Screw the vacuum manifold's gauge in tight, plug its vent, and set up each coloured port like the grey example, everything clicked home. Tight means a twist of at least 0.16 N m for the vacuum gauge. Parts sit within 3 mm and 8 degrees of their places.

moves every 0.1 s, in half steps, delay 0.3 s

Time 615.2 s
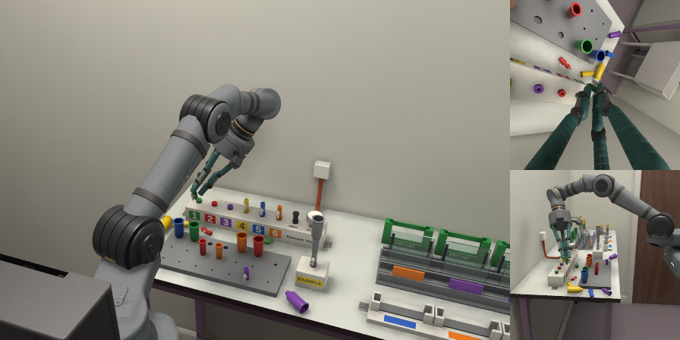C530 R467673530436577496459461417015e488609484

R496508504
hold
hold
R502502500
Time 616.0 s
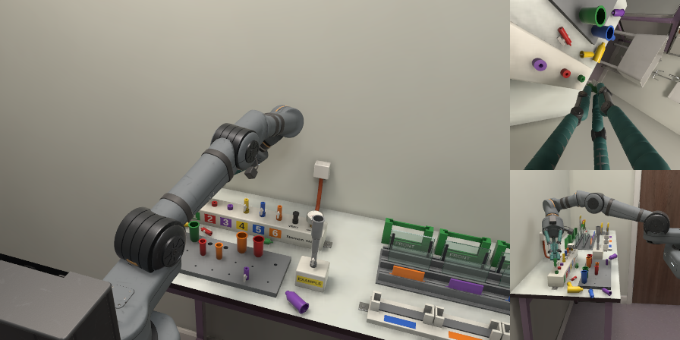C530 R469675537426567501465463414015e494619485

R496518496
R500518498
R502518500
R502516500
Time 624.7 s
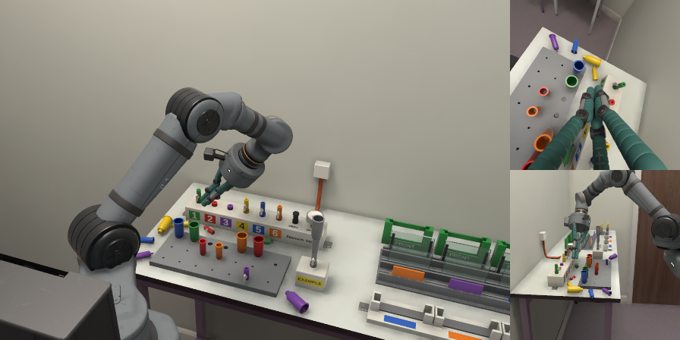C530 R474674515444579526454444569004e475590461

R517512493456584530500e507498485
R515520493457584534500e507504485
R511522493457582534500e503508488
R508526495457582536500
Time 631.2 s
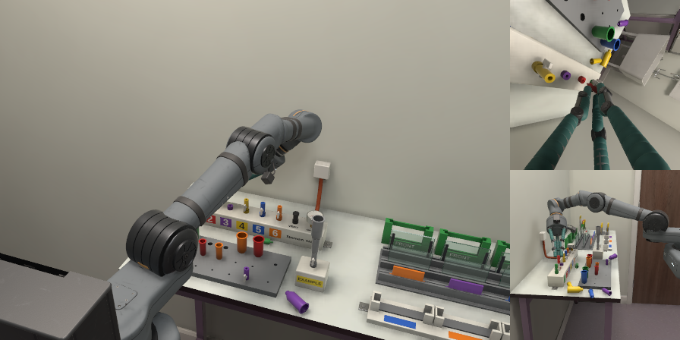C530 R480676532426567503463463415015e503619481

R500514500
R500514500
R500510500
hold
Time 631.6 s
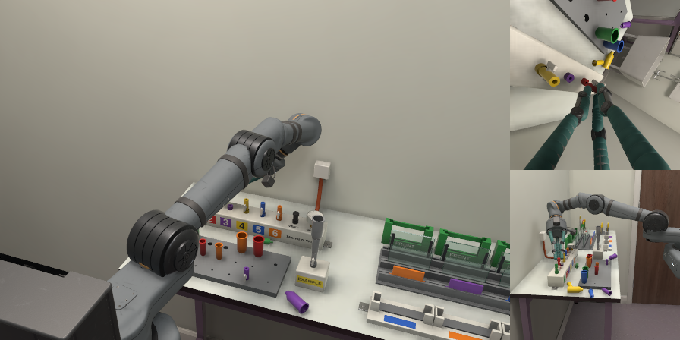C530 R480679532426567502464463414015e503622482

hold
R500506500
R500514500
R500520500
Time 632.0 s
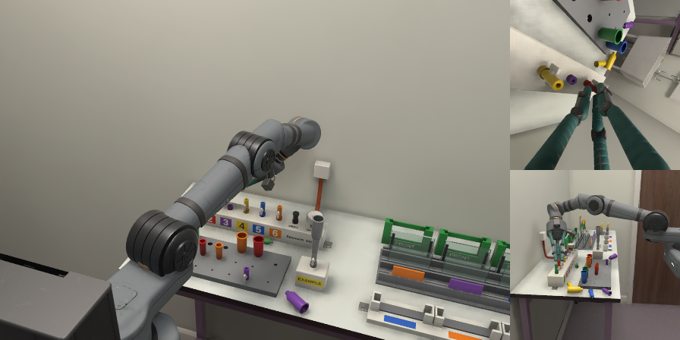C530 R480681532426567502464463414015e503622482

R502526500
R502532502
R502538502
hold
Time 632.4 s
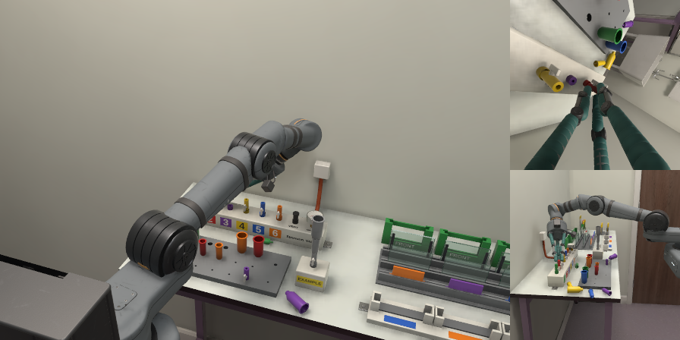C530 R480681532424565503464463414015e504623482

hold
R500516502
R500504502
R500498502
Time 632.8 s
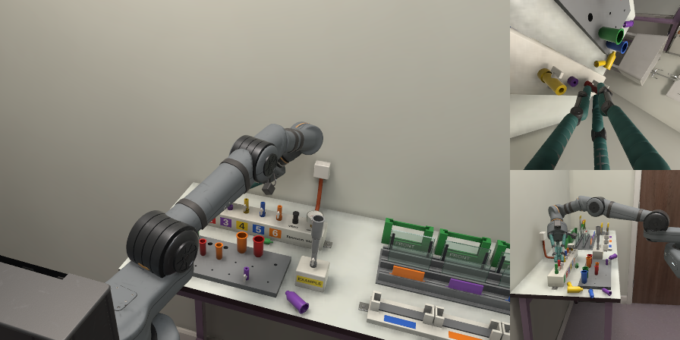C530 R480682532424564504465463414015e504624482

R500496502
R500494502
hold
hold
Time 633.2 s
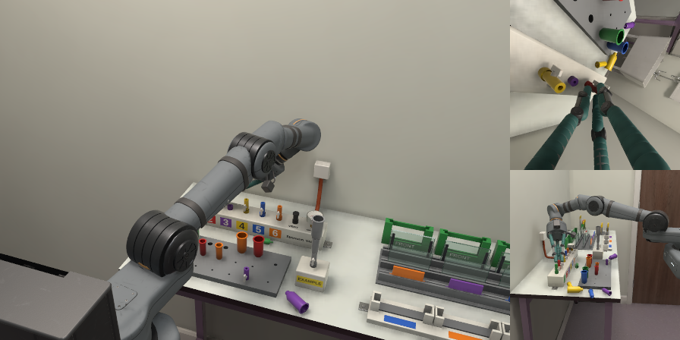C530 R480682532426567502464463414015e503623482

R500498500
R500502500
hold
R500502502500500500515
hold
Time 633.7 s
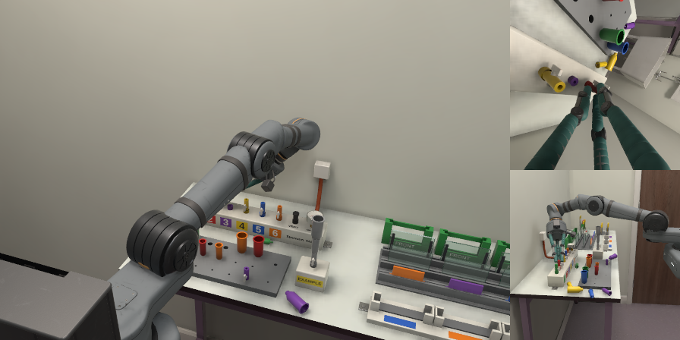C530 R480682532426567502464463414015e503622482

hold
R500502500
hold
hold
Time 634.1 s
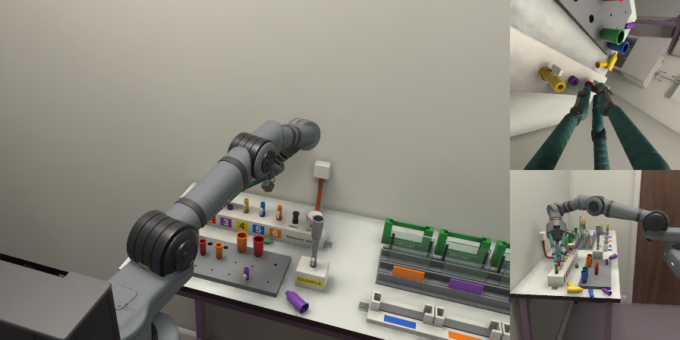C530 R480682532426567502464463414023e503623482

hold
hold
R506496499
R512490499500500500493
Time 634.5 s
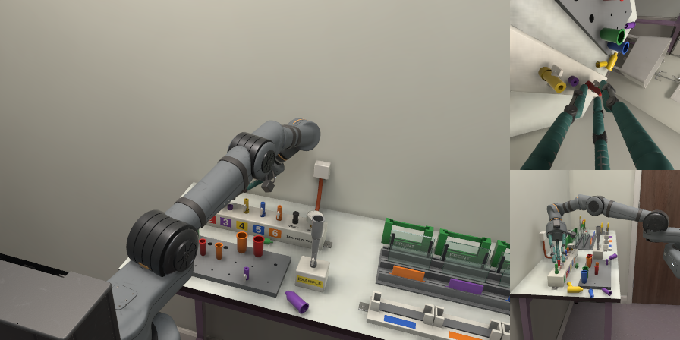C530 R480682532426567502464463414030e503623482

R518484498
R524480500e518548496
R524474498498502494500e514546503
R522470494493504483500e498500504
R515468489488504477500e478444502
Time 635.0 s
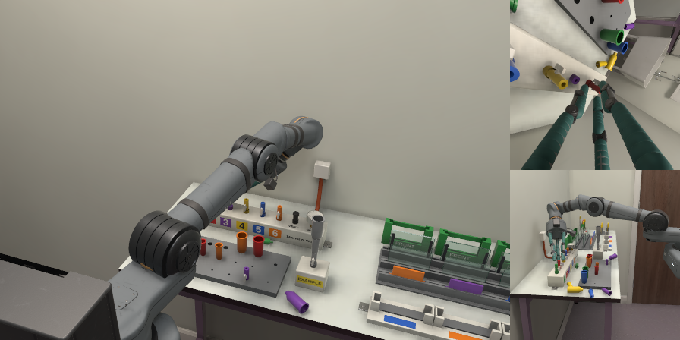C530 R483679532426567502464463414023e506628482

R508478479488504477500e460408497
R506492473490504479500e451408492
R503498468490504477500
R506496451485508461500
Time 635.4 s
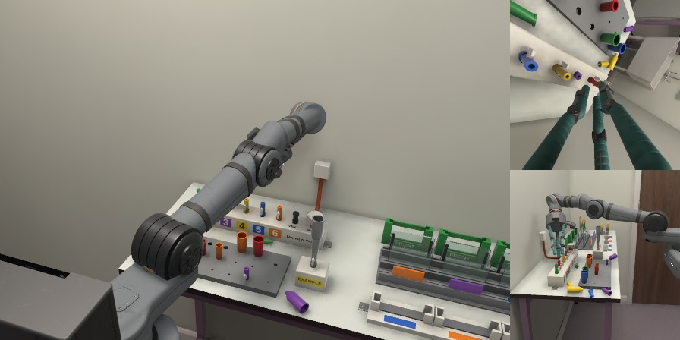C530 R487673531435576500457463418023e502619481

R508496433479514446500
R508494423477518438500
R511496419479522436500
R519498410483528437500
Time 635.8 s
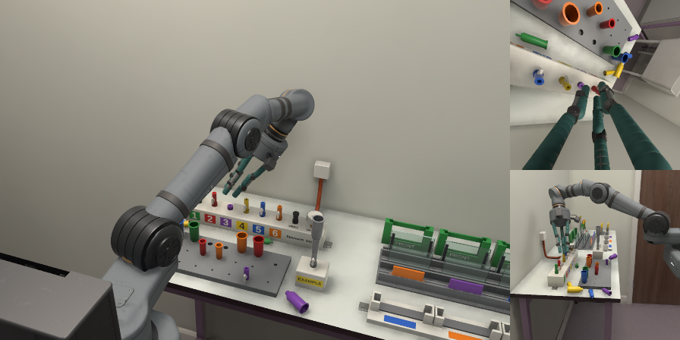C530 R489672522454589496444468424023e485599476

R521500398487534441500
R525502388496540454500
R528506381506542471500e443464415
R532516379511542493500e481472417
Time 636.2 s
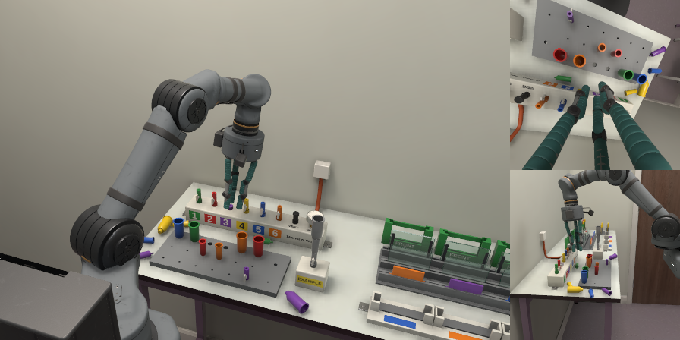C530 R492672504496599489421490440023e459584463

R529528389515538507500e510484433
R523540418513528513500
R514544447509520511500
R508538473505512508500
